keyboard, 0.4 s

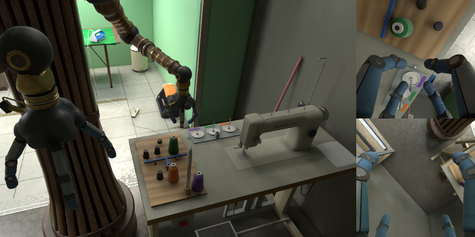R -253 457 418, 0 100 0, 90 0 45, 195, tips 0 -110 179, 109 0 179, 0 109 179, -109 0 179. L 46 852 1127, 1 100 -1, -100 1 3, 59, tips 0 39 179, 39 0 178, 0 -39 179, -39 0 179. Base. Camera 1010, 2 60 80, 100 -3 0

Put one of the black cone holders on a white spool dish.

L> a74 s45 e17
